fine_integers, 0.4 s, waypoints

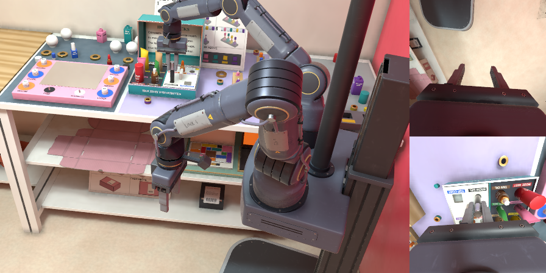R 608 -374 896, 0 0 -100, 97 26 0, 16. L 310 311 927, 0 0 -100, 0 100 0, 60. Base. Camera -24 1056 1749, 25 -75 -61, -94 -35 5
60797,-37394,89639,-19074,-24926,8,1647,31027,31135,92674,74,-31414,9,6014,0,0,0

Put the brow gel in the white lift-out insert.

60839,-37384,88738,-19072,-24932,6,1084,31032,31146,92670,74,-31416,6,6014,-4,-5,3
